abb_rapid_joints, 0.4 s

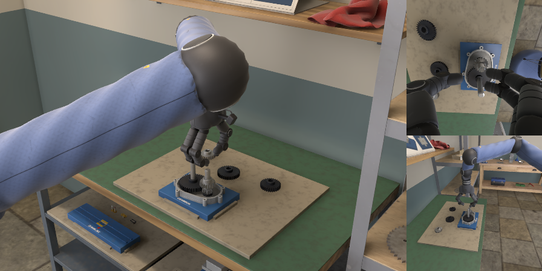R joints 130 53 -131 97 -80 21 -35, 760 -495 995, 1 0 -100, -95 31 0, 42, tips 0 -33 159, 15 31 160, -15 32 160. Torso joints 585. Base. Camera -302 -960 1659, 81 37 -45, 41 -91 -1
MoveAbsJ [130.1,53.2,-130.7,96.8,-80.0,21.4,-34.9], vmax, fine, tool0;
g_MoveTo 42.0;
Set_thumb [0.0,-33.1,158.7];
Set_index [15.2,31.2,159.9];
Set_middle [-15.2,31.6,160.0];
Set_torso [585.0];
Set_base [0.0,0.0,0.0];

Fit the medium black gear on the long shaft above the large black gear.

MoveAbsJ [125.4,47.0,-130.0,85.9,-79.1,23.5,-39.7], vmax, fine, tool0;
Set_thumb [0.0,-32.9,158.8];
Set_index [15.2,31.4,159.9];
Set_middle [-15.2,31.8,159.7];
